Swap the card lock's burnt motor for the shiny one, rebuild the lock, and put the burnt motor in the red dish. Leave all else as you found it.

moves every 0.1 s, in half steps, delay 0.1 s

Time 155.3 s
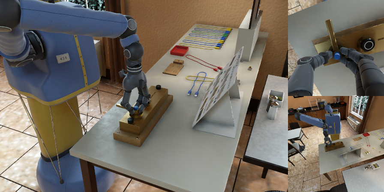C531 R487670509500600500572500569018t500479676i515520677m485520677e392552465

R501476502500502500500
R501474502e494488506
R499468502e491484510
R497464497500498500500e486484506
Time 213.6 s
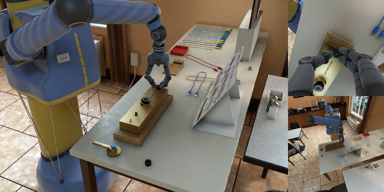C531 R514674567500600500600500497016t500480677i515519678m485518679e438560493

R499498502500488500500t500509497i500495498m500492497
R499498502498460499500t500512496i500493497m500490497
R499498502498426499500e497480516
R501498502500408500500t500511495i500492497m500490496
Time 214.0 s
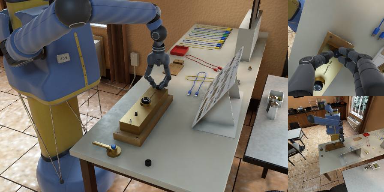C531 R514674566500600501600500500013t500481677i515517678m485517678e438559493

R501498502500402500500t500513495i500491497m500489496e493472517
R501498502500402500500t500514494m500488495
R501498502500404500500t500515494i500491496m500488495e494472521
R501498502500404500500
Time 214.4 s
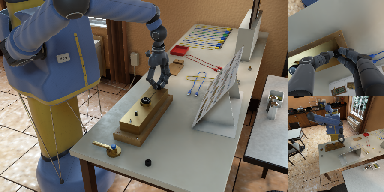C531 R514674566500600500572500569012t500482676i515516678m485516678e436553497

R501498502500402500500i500491497e493472523
R501498504500400500500
R501498504500400500500e494472525
R501498504500400500500
